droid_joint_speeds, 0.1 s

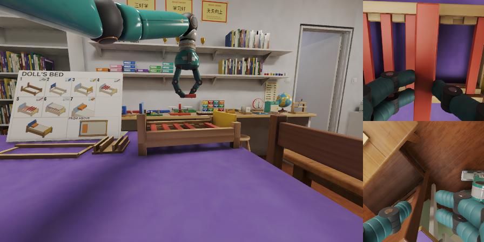R joints 134 104 -83 133 111 -91 -122, 375 -293 970, 9 0 -100, -100 0 -9, 25, tips 0 -22 145, 12 21 146, -12 21 147. L joints 115 62 -61 51 -93 107 -29, 646 353 967, -1 0 -100, 72 -70 -1, 14, tips 0 16 145, 12 -15 146, -12 -15 146. Torso joints 368. Base. Head 34 9. Camera 170 52 950, 82 56 -15, 56 -83 0

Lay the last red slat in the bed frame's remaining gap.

[0.00, 0.00, 0.00, 0.00, 0.00, 0.00, 0.00, 0.80, 0.000, 0.000, 0.000, 0.000, 0.000, 0.000, 0.000, 0.000, 0.000, 0.18, -0.59, -0.12, -0.90, -0.18, -0.13, -0.25, 1.00, 0.000, 0.000, 0.000, 0.000, 0.000, 0.000, 0.000, 0.000, 0.000, 0.000, 0.000, 0.000, 0.00, 0.00, 0.00]
